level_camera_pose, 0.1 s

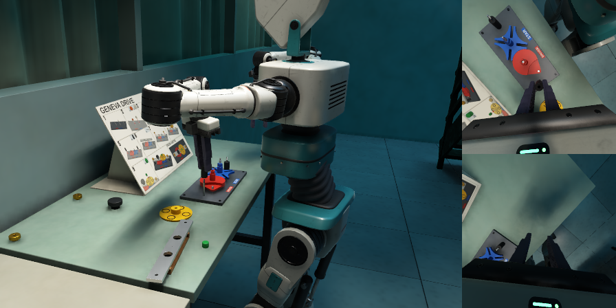R 126 374 1541, 0 100 0, 97 0 24, 42. L -71 426 1167, 10 99 10, 70 0 -72, 20. Base. Camera 541, 1 31 95, 100 -3 0
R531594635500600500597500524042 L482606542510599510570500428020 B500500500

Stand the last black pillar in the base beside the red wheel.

L482608542510599510570500428000
